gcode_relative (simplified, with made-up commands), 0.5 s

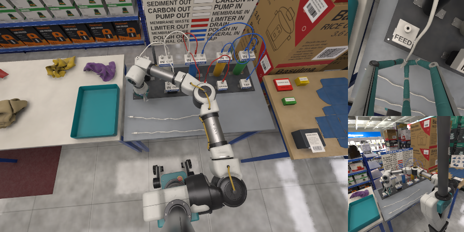R 668 111 839, 12 0 -99, -18 -98 -3, 6, tips 0 -15 199, 5 4 197, -4 5 197. Base. Camera 158 -12 1738, 35 -6 -93, -16 -99 0

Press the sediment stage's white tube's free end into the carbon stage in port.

G91 G1 X42.1 Y-0.1 Z97.3 A-2.4 B-19.4 C3.2 S17.6
M100 (index) 3.0 -1.1 1.8
M100 (middle) -2.8 -1.9 0.9
